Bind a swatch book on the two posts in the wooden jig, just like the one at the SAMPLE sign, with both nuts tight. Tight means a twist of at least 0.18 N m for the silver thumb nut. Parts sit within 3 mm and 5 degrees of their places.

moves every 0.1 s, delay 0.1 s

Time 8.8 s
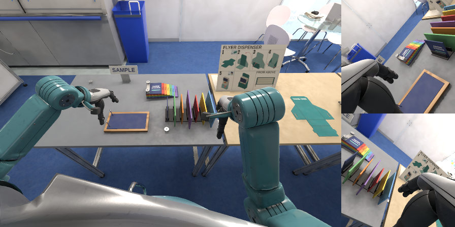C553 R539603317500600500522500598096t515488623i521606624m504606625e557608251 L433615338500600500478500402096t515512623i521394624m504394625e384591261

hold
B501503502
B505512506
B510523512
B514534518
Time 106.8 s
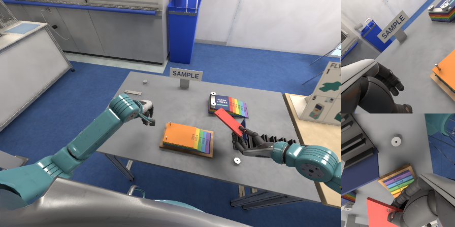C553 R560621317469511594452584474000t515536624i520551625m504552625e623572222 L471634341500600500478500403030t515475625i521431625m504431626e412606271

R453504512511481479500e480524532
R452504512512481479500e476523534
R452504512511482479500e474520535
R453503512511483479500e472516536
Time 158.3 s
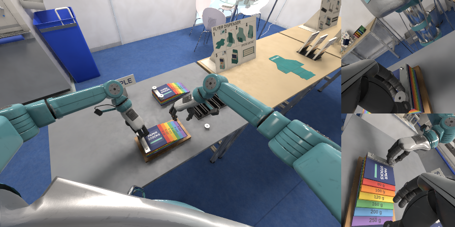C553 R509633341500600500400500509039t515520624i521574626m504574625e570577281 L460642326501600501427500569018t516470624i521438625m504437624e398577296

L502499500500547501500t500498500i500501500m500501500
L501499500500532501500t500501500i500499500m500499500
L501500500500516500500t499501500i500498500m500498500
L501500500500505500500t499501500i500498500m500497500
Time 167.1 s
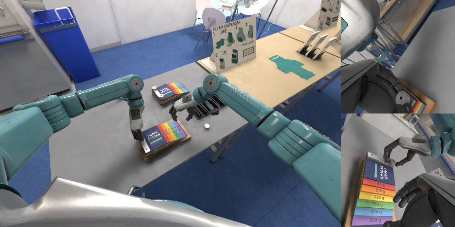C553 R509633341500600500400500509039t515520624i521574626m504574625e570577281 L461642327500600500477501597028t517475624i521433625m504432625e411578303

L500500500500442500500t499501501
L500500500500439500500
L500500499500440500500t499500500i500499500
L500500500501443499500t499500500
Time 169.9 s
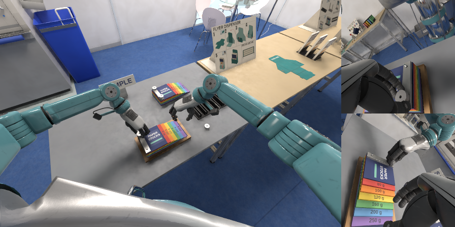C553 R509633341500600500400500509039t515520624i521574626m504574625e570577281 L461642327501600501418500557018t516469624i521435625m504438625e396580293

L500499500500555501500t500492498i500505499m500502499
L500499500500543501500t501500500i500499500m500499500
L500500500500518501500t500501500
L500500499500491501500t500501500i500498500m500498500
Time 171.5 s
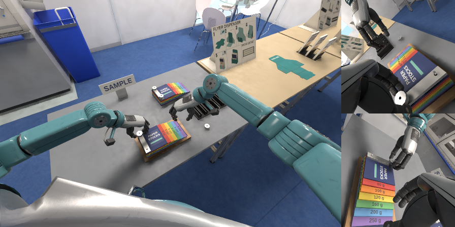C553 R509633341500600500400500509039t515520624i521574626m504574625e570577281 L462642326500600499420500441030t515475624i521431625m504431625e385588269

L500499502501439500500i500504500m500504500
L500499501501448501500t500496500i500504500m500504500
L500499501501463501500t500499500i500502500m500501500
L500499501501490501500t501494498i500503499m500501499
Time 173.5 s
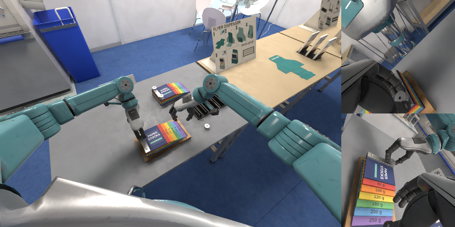C553 R509633340500600500400500509039t515520624i521574626m504574625e570577281 L460642327501600501459500591018t516469624i522437625m504436625e408580300

L502499500500519501500t500501500i500499500m500499500
L501500500500507500500t499501500i500498500m500498500
Lt499502500i500497500m500497500
Lt499503500i500497500m500497500
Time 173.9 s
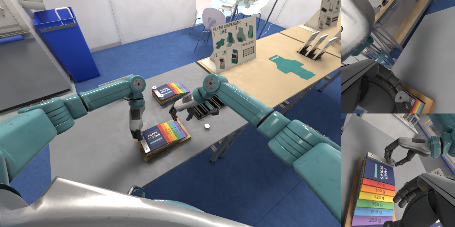C553 R509633341500600500400500509039t515520624i521574626m504574625e570577281 L460642327501600500490500600022t517472624i522435625m504435625e414580303

hold
L501500499500496500500
L500500500500485500500t499501500i500499500m500499500
L500500500500471500500e480500491
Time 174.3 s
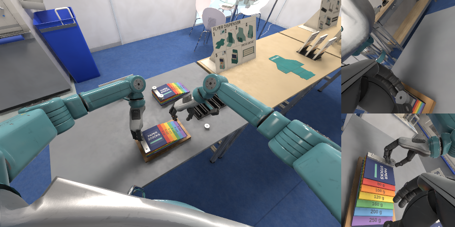C553 R509633341500600500400500509039t515520624i521574626m504574625e570577281 L461642327501600500489500599027t516474624i522432625m504432625e414580303

L500500500500456500500t499501500i500499500
L500500500500444500500
L499500499500439500500
L499500499500439500500m500499500
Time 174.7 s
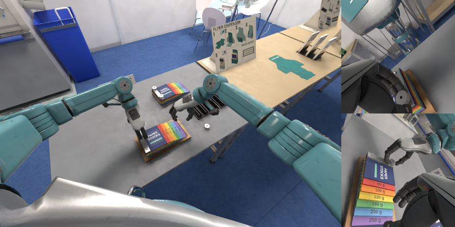C553 R509633341500600500400500509039t515520624i521574626m504574625e570577281 L461642327500600500435500576029t515475624i522431625m504431625e402581296

L500500500500442499500
L501500500501444499500
L501499499501445499500e475499469
L503499499501446498500e489518462
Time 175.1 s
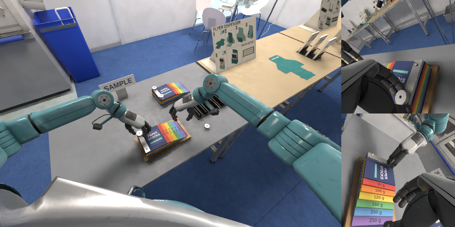C553 R509633341500600500400500509039t515520624i521574626m504574625e570577281 L461642327498600500400498501030t515475624i522431625m504431625e386579283

L503499499501446499500e507540453
L500500500501443500500t500499500e522549452
L498500502501440500500t500495500i499504500m500504500
L499500502501439500500
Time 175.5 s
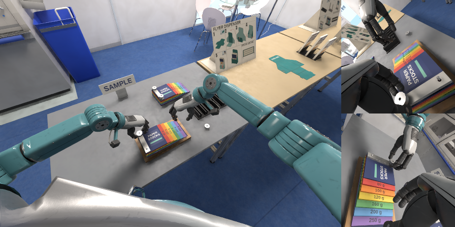C553 R509633341500600500400500509039t515520624i521574626m504574625e570577281 L462642326500600499429499429030t515475624i522431625m504431625e387592265

L500499502501446501500t500495500i500504500
L500499500501457501500t500501500i500504500m500504500
L500500500501481501500t500498499i500501500m500499500
L500500500500508501500t501491498i500504499m500501500
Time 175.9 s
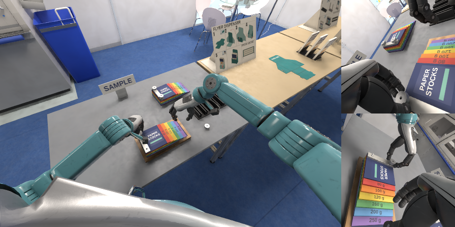C553 R509632341500600500400500509039t515520624i521574626m504574625e570577281 L461642327501600500498500400023t514473625i521435625m504435625e406608254

L499501500500533501500t501484496i500507498m500502499
L499501500500550500500t501486497
L499500501500558500500t501485496i499509497m500503499
L499500501500558500500t501484495i499510497m501503499
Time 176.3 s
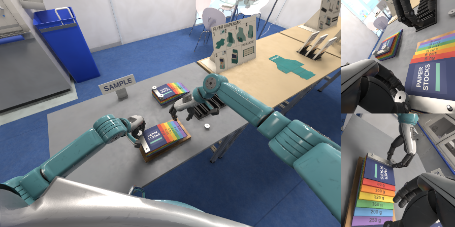C553 R509632341500600500400500509039t515520624i521574626m504574625e570577282 L461642327499600500461500408020t515470624i522436625m504436625e396601258

L500500501500556499500t501483495e475456540
L500500501500553499500e487458544
L499500502500552499500m500503499e500468543
L500500502499553499500
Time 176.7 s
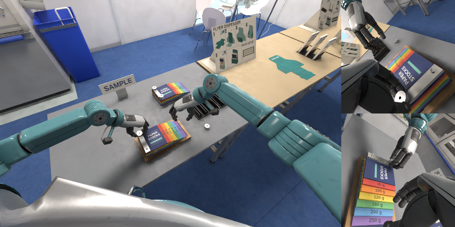C553 R509633341500600500400500509039t515520624i521574626m504574625e570577282 L461642326499600501406499465019t515470624i521436625m505436624e384583275

L500500502499555500500
L501500501500558499500
L502500501500561499500t499484495i499511496
L502500501500562500500
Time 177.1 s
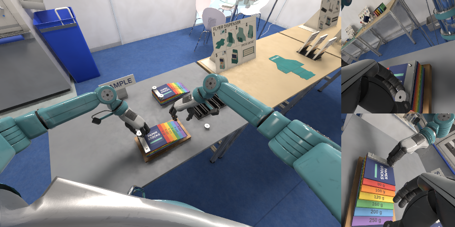C553 R509632341500600500400500509039t515520624i521574626m504574625e570577281 L460642327500600501409500541019t516470624i521435625m504436624e393581289

L502500500500562500500t499487496i500510497
L502499500500552500500t500494498i500504499m500501499
L502499500499539501500t501500500i500500501m500499500
L502500500500514501500t500501500i500499500
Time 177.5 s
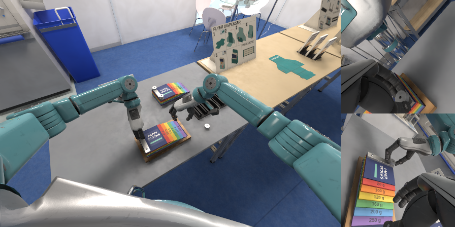C553 R509633340500600500400500509039t515520624i521574626m504574625e570577281 L460642327501600500470500595019t516470624i521435625m504436624e410580301

L501500500500487500500t500502500i500498500m500498500e492499497
L500500499500463500500t499502500i500498499m500497500
L500500499500448500500t500503500i500497500m500497500
L499500500500441500500i500498500
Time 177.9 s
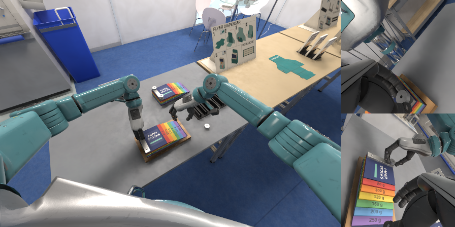C553 R509633341500600500400500509039t515520624i521574626m504574625e570577281 L461642327500600500460500591024t516473624i521433625m504434624e408580300

L499500500500439500500
L500500500500441500500t500501500m500499501e458494466
L500500500500443499500t499501500
L500499500501445499500m500499501e471496468
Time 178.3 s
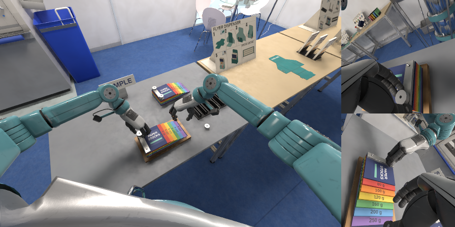C553 R509633341500600500400500509039t515520624i521574626m504574625e570577281 L461642327499600500404499529028t516475624i521431625m504432625e391581287

L502499499501446499500m500499500e484513462
L503499499501446499500e501535454
L501500500501444499500e516547450
L499501501501441500500t500496500i500503500m500504500
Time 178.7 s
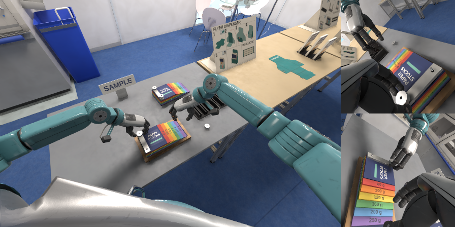C553 R509633341500600500400500509039t515520624i521574626m504574625e570577281 L461642327500600500412499452029t515475624i521431625m504431625e385586272

L499500501501439501500t500495500i500505500m500505500
L499499501501442501500t500495500
L499499501501452501500t500501500i500505500m500504500
L499499501501470501500t501495498i500502499m500501499
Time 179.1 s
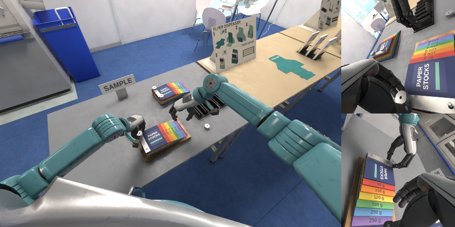C553 R509632341500600500400500509039t515520624i521574626m504574625e570577281 L461642327500600499477500403023t515473625i521435625m504435625e400605256

L499500500501497501500t501488497i499506498m500502499
L499501500500523501500t502481495i499509497m500504498
L500501500500544501500i499510497
L500500500500556500500t500483495i500511497m500505498
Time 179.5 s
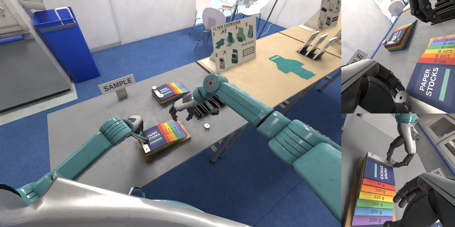C553 R509632341500600500400500509039t515520624i521574626m504574625e570577282 L461642327500600500487500401019t516470624i521436625m504436625e404607255

L500500500500559500500m501506498
L500500501499557499500
L500500501499555499500e483460542
L500500501500554499500e496468541
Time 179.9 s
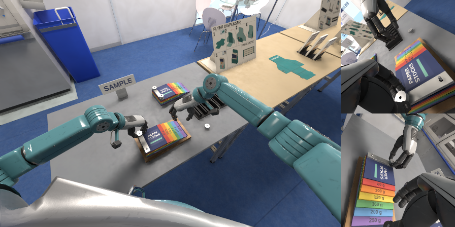C553 R509632341500600500400500509039t515520624i521574626m504574625e570577281 L461642327499600500419499441018t516470624i522437625m504437624e386589268

L499500501500555499500
L500500501499557499500
L501500501499560499500
L501500501500562499500
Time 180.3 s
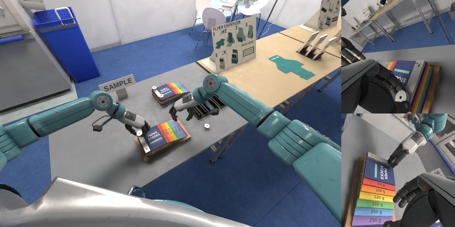C553 R509633341500600500400500509039t515520624i521574626m504574625e570577282 L461642327499600500401499516018t517470624i522437625m504437625e389582284

L501500500500562500500
L501500500500562500500t498485495m500505498
L501500500500555500500t499493498i499505499m500502499
L502500500500543501500t499500500i500499500m500499500
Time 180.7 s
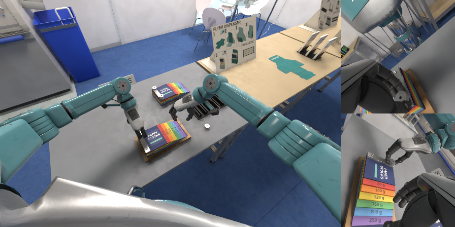C553 R509633341500600500400500509039t515520624i521574626m504574625e570577281 L460642327501600500450500587018t517469624i522437625m504437625e406582298

L502500500500527501500t499501500
Lt498502500i501498500m500498500
L501499500500504500500t498502500i500498500m500497500
Lt499503500i500497500m500496500
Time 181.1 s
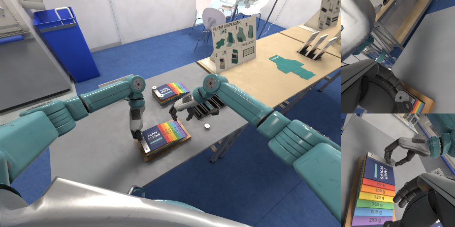C553 R509633341500600500400500509039t515520624i521574626m504574625e570577281 L461642327500600500489500599022t518472624i522435625m504436625e415581303

L501500500t499502500m500497500
L501500500500499500500
L500500500500489500500t499501500i500499500
L499501500500475500500t499501500m500499501
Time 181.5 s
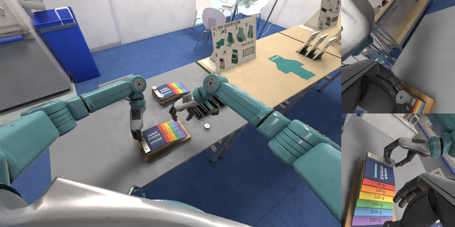C553 R509633341500600500400500509039t515520624i521574626m504574625e570577281 L461642327500600500490500600027t517474624i522432625m504432625e415581303

L499501499500459500500t499501500e472503485
L500500499500447500500t499501500i499499500
L500500500500441499500
L499500500500439499500
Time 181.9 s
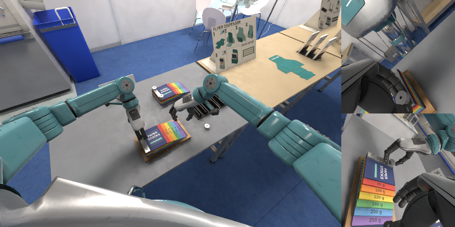C553 R509633340500600500400500509039t515520624i521574626m504574625e570577281 L461642327499600501440499580029t516475624i522431625m504431625e404582296

L499500500500439499500t499500500
L500500500500441499500
L501500500500442499500e475504462
L502499499501443499500e493526453
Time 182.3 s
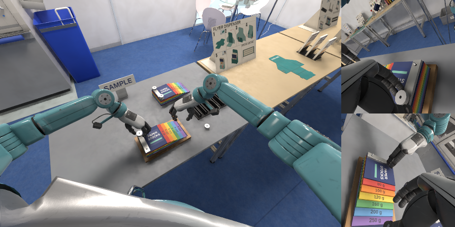C553 R509633341500600500400500509039t515520624i521574626m504574625e570577281 L461642327499600500400499505030t515476624i521431625m504431626e388582282

L502499499501442499500e511543446
L499500500501441500500m500501500e526546449
L498500501501440501500t500495500i500505500m500505500
L499500502501439501500
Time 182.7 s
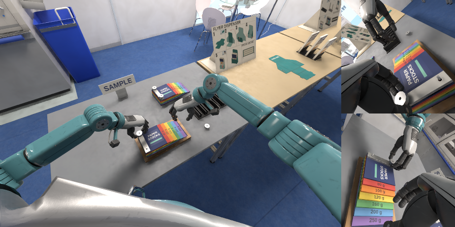C553 R509632341500600500400500509039t515520624i521574626m504574625e570577281 L461642326500600499429500429030t515476624i521431625m504431626e390596262

L500499501501445501500t500495500i500505500m500506500
L500499500501457501500t500499500i500501500m500501500
L499500500501481501500t501489497i500507498m500503498
L500500500500509501500t503479493i500514495m500506497
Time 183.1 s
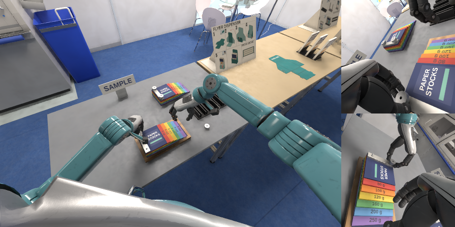C553 R509633341500600500400500509039t515520624i521574626m504574625e570577281 L461642327501600500498500400022t515472625i521435626m504436626e411611250

L500500500500533501500t503476492i499515495m500507497
L500500500500550500500t502478492i499515495
L500500500500558500500t501476491i499516494
L500500500500560500500t499476490i499517493m501506497
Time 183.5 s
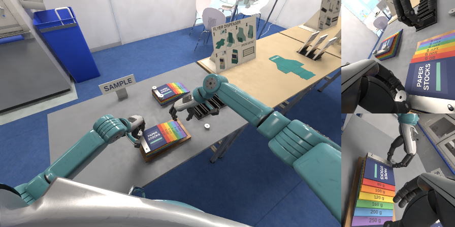C553 R509633341500600500400500509039t515520624i521574626m504574625e570577282 L461642327499600500461500408017t518469624i521436625m503439624e400605255

L500500500499558499500
L501499500499557499500i499517494e486463546
L500499501500557499500e502474545
L500500501500559499500
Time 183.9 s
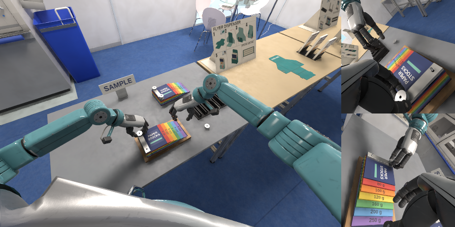C553 R509633341500600500400500509039t515520624i521574626m504574625e570577281 L461642327499600500405499468017t518469623i521436625m503439624e386587272

L501499500499561499500t497477491m501506498
L501499500499562500500
L502499500500563500500
L501499499500563500500t495478491i499518493
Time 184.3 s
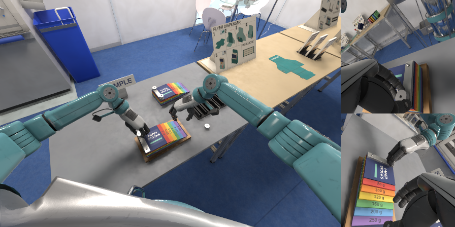C553 R509633340500600500400500509039t515520624i521574626m504574625e570577281 L461642327501600500414500551016t519468623i521435625m503438624e397585288

L501499499500558501500t497486496i499511497m501504499
L501499499500547501500t499498500i500502500m500501500
L501499499500529501500t500501500i500499500m500499500e518489516
L500499499500503501500t499501500i500498500m500498500
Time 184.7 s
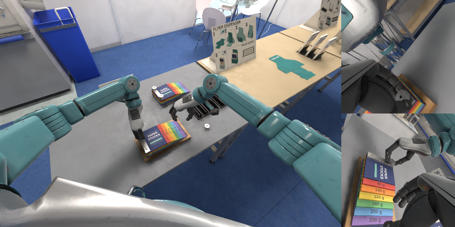C553 R509633340500600500400500509039t515520624i521574626m504574625e570577281 L461642327501600500476500597017t520469624i521435625m503439624e413583300

L500500500500480501500t498501500i500497500m500498500
L500500500500462500500t499501500i500497500m500497500e474503486
L500500500500453500500t499502499m500497499
L500500499500449500500i500499500
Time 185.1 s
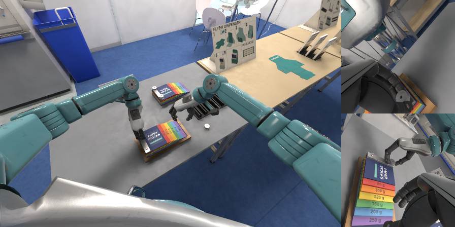C553 R509633340500600500400500509039t515520624i521574626m504574625e570577281 L461642327500600500457500590023t519472624i521432625m503436625e408582299

L500500499500448500500t496502500i500504500m501504500
L500500500500448499500t496503501m501503501
L500500500500453499500i500505500
L500500500500462499500i500505500m500503501
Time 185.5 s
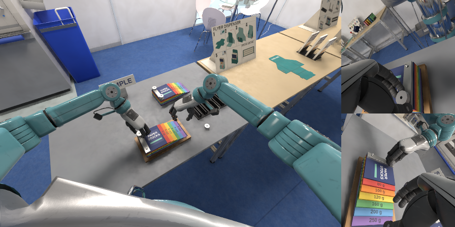C553 R509633341500600500400500509039t515520624i521574626m504574625e570577281 L461642327499600500407499537024t516474624i521434625m504436625e393582288

L500499501500474499500t500495499i500503499m500501500
L500500501500488499500t501485496i500508497m500503498
Lt502475493i499513495m500506497
L500500500t503474492i499516494m500507497
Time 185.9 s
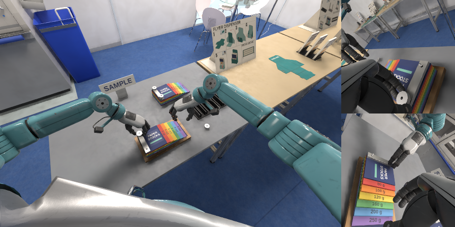C553 R509633341500600500400500509039t515520624i521574626m504574625e570577281 L461642327500600500400500498020t515473624i521437625m504438625e387581281

Lt503475491i499517493m500508497
Lt503475491i499519493m501508497
hold
Lt503476492i499517494
L500500500500502500500t502483495i499513496m500505498
L500500500500505500500
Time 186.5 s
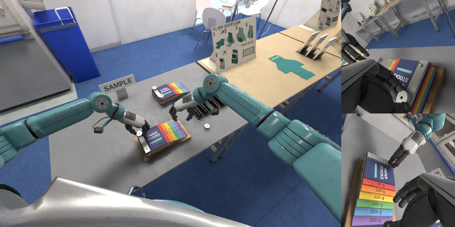C553 R509633341500600500400500509039t515520624i521574626m504574625e570577281 L461642327500600500400500498017t515471624i522437625m504440624e386581281

L500500500500508500500
L500500500500512500500
L500500499500516500500
L500500499500518500500t501480493i499516494
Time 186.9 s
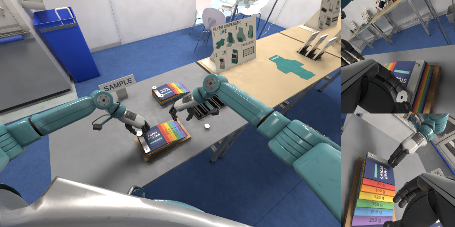C553 R509633341500600500400500509039t515520624i521574626m504574625e570577281 L461642327501600500401501512017t517471624i521437625m504440624e388582283

L500500499500519500500t500477492i499518494m500505498
L500500499500517500500t499474491i499520493m501506498
L500500499500512500500m501505498
L500500499500508501500i500520492
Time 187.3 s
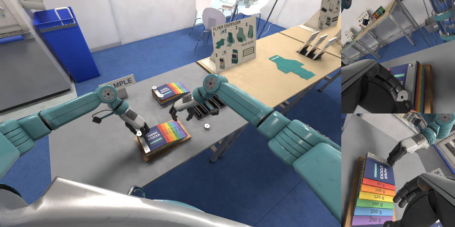C553 R509633340500600500400500509039t515520624i521574626m504574625e570577281 L461642327501600500407501536016t519470624i520436626m504442624e392583287

L500500499500507501500t496476491
L500500500500500500500
hold
hold
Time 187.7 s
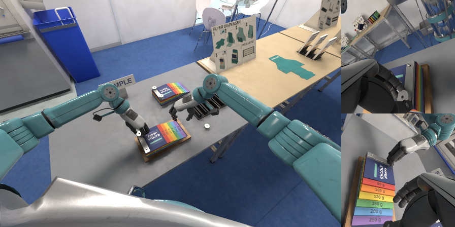C553 R509633340500600500400500509039t515520624i521574626m504574625e570577281 L461642327501600500408501540016t519470624i522437625m505441624e394583288

Lt496476491i499519493m500504498
hold
Lt497478492i498518493
L500500499500498500500t498489497i499509497m500502499
L499500499500495501500t501500500i499500500m501500500
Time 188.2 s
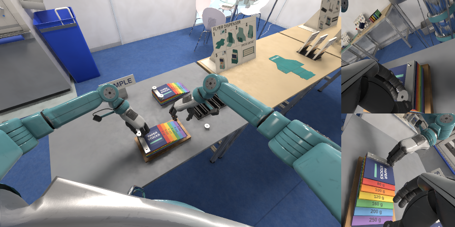C553 R509633341500600500400500509039t515520624i521574626m504574625e570577281 L461642327501600500408501539017t518470624i521437625m504441624e394583288

L499500499500493501500t501501500i501499500m500499500
L499500500500493500500t501501500i501498500m500499500
L500500500500493500500t500502500i501498500m500498500
L500501499500495500500t500503500i500497500m500497500
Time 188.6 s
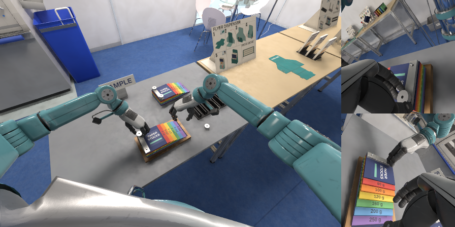C553 R509633341500600500400500509039t515520624i521574626m504574625e570577281 L461642327500600500405500530021t519473624i522434626m504439625e392583286

L500501500500497500500t498506500i500495500m500491500
L500500500i499496500m500490500
Lt497502500i499498500m500493501
Lm500498501
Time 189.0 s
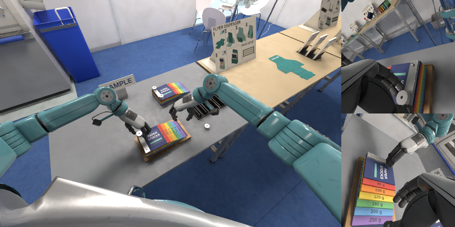C553 R509633341500600500400500509039t515520624i521574626m504574625e570577281 L461642327500600500403500526033t517478624i522430626m504430625e391583285

hold
R501500499500503500500 Lt499499500
R503500498500509500500
R506500497500516500500 L500499500
